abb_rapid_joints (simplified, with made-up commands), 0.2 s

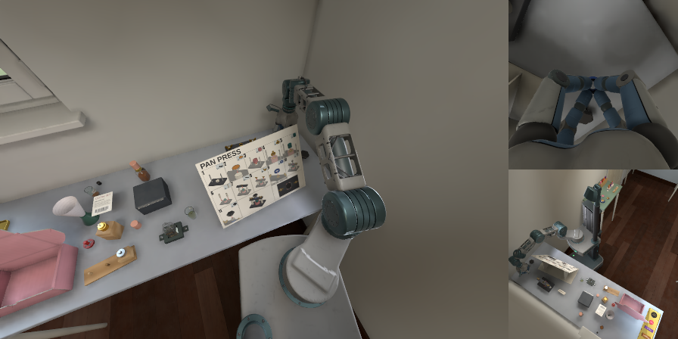R joints 44 -49 58 54 0 68 83, 699 -68 877, 0 0 -100, 21 -98 0, 12, tips 0 -16 155, 15 0 155, 0 15 155, -16 0 155. Torso joints 592. Base. Head -6 54. Camera 12 156 1554, 58 -6 -81, -10 -100 0
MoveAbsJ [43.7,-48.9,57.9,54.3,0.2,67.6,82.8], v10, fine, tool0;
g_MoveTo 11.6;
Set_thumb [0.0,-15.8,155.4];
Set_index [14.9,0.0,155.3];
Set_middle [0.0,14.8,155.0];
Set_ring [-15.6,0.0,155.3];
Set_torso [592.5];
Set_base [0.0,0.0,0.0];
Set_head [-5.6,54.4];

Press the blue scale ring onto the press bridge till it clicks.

MoveAbsJ [41.8,-50.9,52.2,56.8,-0.1,71.3,92.5], v300, fine, tool0;
g_MoveTo 0.0;
Set_thumb [0.0,-12.7,153.3];
Set_index [7.1,0.0,151.4];
Set_middle [0.0,8.5,152.0];
Set_ring [-7.9,0.0,151.4];
